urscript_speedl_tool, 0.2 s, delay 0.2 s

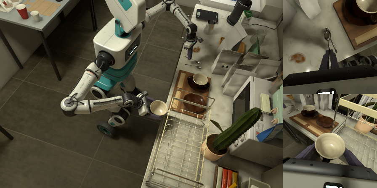R 177 1129 664, 75 65 15, 20 0 -98, 105. L 460 1181 1191, 17 98 -12, -59 0 -81, 7. Base. Camera 1238, 5 82 57, 100 -6 0

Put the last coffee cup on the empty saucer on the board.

speedl(in_tool([0.105, -0.145, 0.120, 0.04, -0.04, -0.03]), a=5) # right
rq_move(65) # right
speedl(in_tool([0.006, 0.094, -0.014, -0.16, -0.01, 0.73]), a=5) # left
rq_move(255) # left
set_base([0.000, 0.000, 0.00])
